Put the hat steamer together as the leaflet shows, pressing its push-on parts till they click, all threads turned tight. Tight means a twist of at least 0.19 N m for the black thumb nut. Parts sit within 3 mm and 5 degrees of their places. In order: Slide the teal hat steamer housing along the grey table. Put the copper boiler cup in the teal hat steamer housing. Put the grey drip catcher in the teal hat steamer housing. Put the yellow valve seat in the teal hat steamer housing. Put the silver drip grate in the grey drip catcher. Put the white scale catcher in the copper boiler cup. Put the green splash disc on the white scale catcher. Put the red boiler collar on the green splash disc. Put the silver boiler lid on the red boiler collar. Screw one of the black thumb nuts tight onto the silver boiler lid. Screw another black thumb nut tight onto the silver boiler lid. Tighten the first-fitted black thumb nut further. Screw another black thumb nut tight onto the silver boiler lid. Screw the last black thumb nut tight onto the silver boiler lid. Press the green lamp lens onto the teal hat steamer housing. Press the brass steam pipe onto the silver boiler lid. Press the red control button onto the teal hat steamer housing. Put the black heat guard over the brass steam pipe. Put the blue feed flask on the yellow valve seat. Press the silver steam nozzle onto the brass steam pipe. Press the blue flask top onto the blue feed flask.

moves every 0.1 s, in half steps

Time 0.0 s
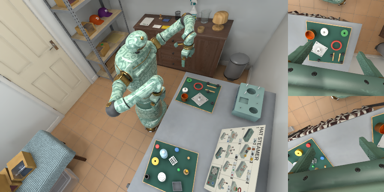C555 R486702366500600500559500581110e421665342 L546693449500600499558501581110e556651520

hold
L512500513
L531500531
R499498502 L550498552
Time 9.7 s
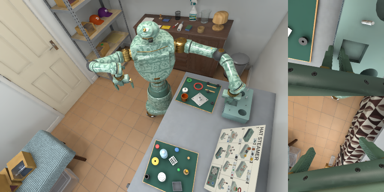C555 R423701407500600500600500503110e363665444 L614753382502600501588499453015e606693453

L453492484
L463492485
hold
hold
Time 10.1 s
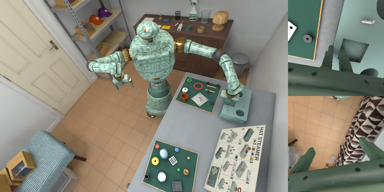C555 R422701407500600500600500502110e363665445 L611753381501600501588500453015e606693452

L463492485
L455492484497508503500
L446492483
L440492483496510505500
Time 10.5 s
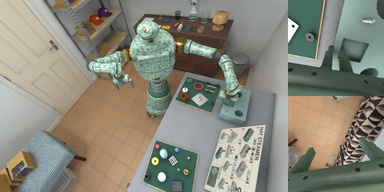C555 R423701407500600500600500503110e363665444 L609753381502600501588499452015e605693452

L434492483
L432492482496508505500
L436492483496508505500
L440492483496508505500
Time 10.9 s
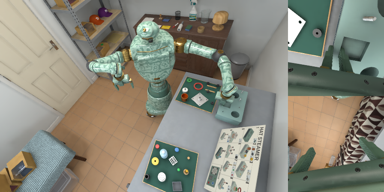C555 R423701407500600500600500503110e363665444 L602753379502600501587498450015e604693450

L449492487
hold
L468492489
L471492491496506505500
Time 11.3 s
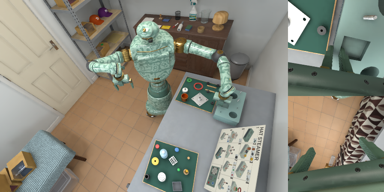C555 R422701407500600500600500502110e363665445 L599753378502600501586499449015e604693449

hold
hold
L485494494
L493496495
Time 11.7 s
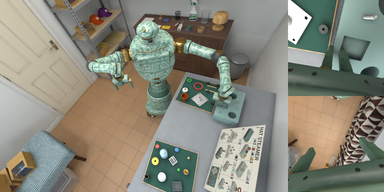C555 R422702407500600500600500502110e363665445 L597753378501600501586499449015e604693449

L499496497
L501498498497504503515
L503498499
hold
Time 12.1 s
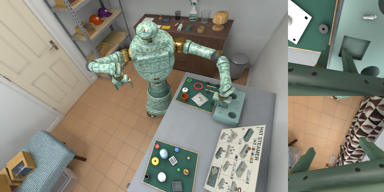C555 R421702407500600500600500502110e363665445 L598753378500600500585500448030e604694450

hold
L499496502
L497476501
L496458500500500500506e501476503
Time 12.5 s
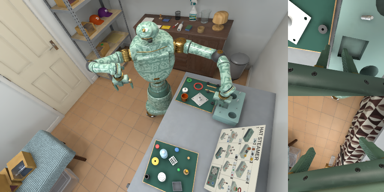C555 R422702407500600500600500502110e363665445 L598751378500600499585500447030e604693450

L486454508
L470458516500500500517
L445472530
L424486539500500500517
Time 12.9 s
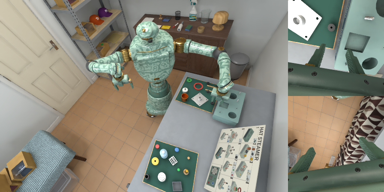C555 R422702407500600500600500503110e363665445 L591743381500600499585500447051e606688453

L413494545
L410496548502500501510
L408496548
L406496547
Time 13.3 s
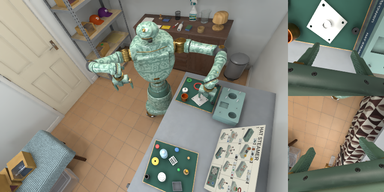C555 R422702407500600500600500503110e363665445 L572742391500600499585499447078e607687454

L406494547
L406496547
L408496548
L412498545
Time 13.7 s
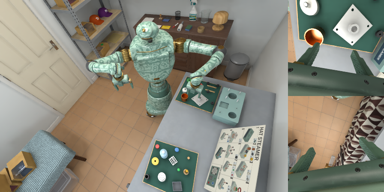C555 R422702407500600500600500503110e363665445 L552741401500600499585499447078e604685450

L427504538
L449514527
L470528516
L486536508
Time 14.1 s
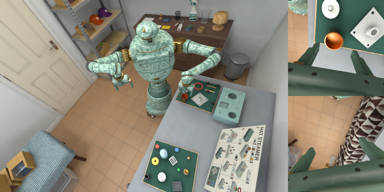C555 R422702407500600500600500503110e363665445 L540744407500600499585499447078e601685445

L497524503
hold
hold
hold
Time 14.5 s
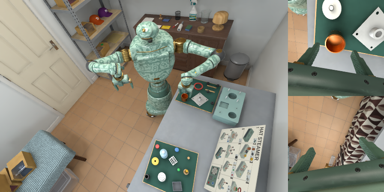C555 R422702407500600500600500503110e363665445 L539747407500600499585500447078e600687445

L499518504500500500496
L498534506497500501500
L499536504
L499528502
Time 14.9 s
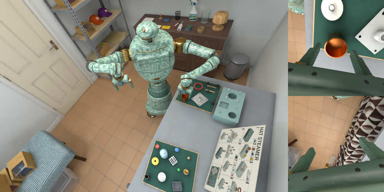C555 R422702407500600500600500503110e363665445 L539754408499600499585500447074e601690445

L499518502
L499510502
hold
L500500500
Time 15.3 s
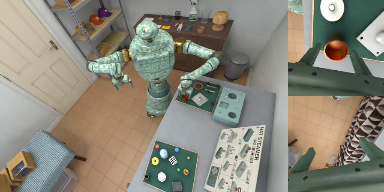C555 R422702407500600500600500503110e363665445 L539756408499600498585500447074e601692445

L500498500500500500479
hold
L500500500
hold
hold
L500500500500500500495
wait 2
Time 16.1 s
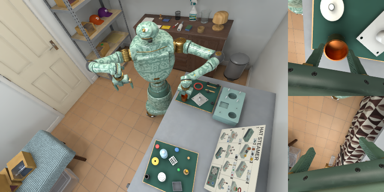C555 R422702407500600500600500503110e363665445 L539756408499600499585500447057e600692445

L502476501
L507452498
L527446496
L552452494
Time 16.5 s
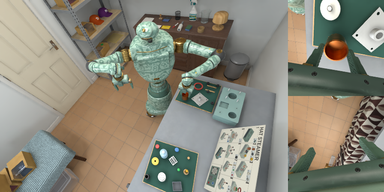C555 R422702407500600500600500503110e363665445 L541748407499600498585500447057e602688447

L577462489
L596468486
L603472485
L605472485
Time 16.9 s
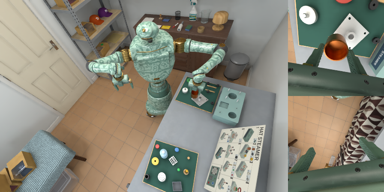C555 R422702407500600500600500503110e363665445 L561741405499600499585500447057e610686459

L603472485
L603472485
L605472483501500498500
L605472483
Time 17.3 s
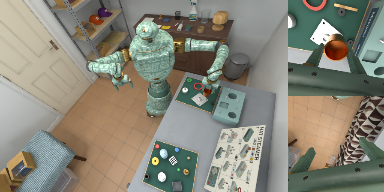C555 R422702407500600500600500503110e363665445 L584735401499600499585500447057e614686468

L603470485
L603470485
L603472485
L603474485e497490492
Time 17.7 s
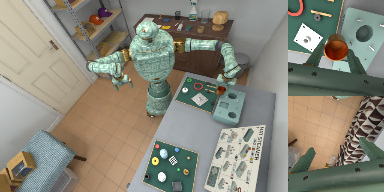C555 R422702407500600500600500503110e363665445 L607729398499600499585501447057e614686469

L599478483e493488484
L590490484e491492479
L569518488
L548542493
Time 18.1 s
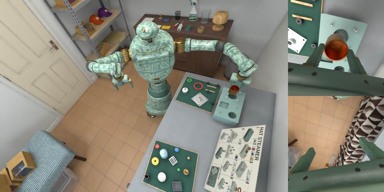C555 R422702407500600500600500503110e363665445 L626728395499600499585501447057e613685466

L523554496
L507550498
L500530500
hold
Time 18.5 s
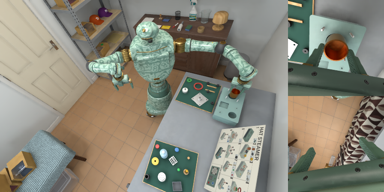C555 R422702407500600500600500503110e363665445 L629738395499600499585500447057e613688466

hold
L497498501
hold
hold
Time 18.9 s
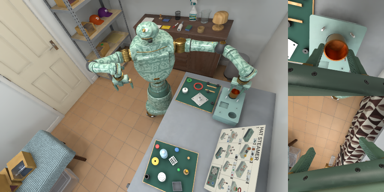C555 R422702407500600500600500503110e363665445 L629739395500600499585500447057e613688466

L494500498
L491502496
L494504498
L498504499
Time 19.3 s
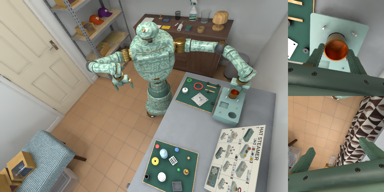C555 R422702407500600500600500503110e363665445 L628739394500600499585500447057e613688465

L499506502
L499506502
hold
L500500500
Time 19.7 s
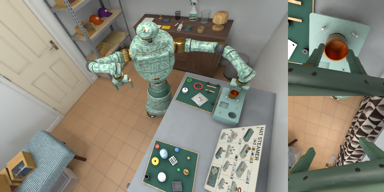C555 R422702407500600500600500503110e363665445 L628741394500600499585500447057e613689465

hold
hold
L499514502
L499532502
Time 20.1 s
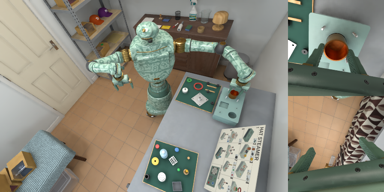C555 R422702407500600500600500503110e363665445 L628742394500600499585500447057e613689465

L499536502
L500532500
L500520500
L499510502500500500510
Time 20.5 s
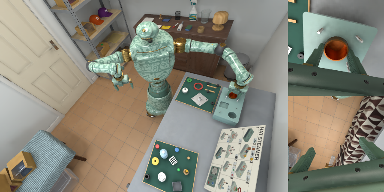C555 R422702407500600500600500503110e363665445 L628749394500600499585500447057e613691465

L499504502500500500508
hold
hold
L499494502
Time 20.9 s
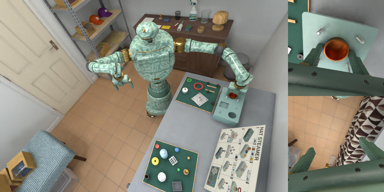C555 R422702407500600500600500503110e363665445 L628750394500600499585500447065e613692465

L497472501
L496450499
L488448493
L474460485
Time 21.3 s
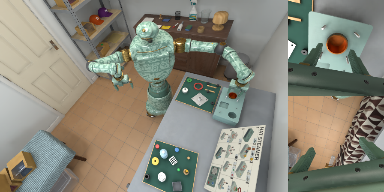C555 R422702407500600500600500503110e363665445 L627742394500600499585500447065e613689465

L453484473
L439506465
L440516466
L455512474
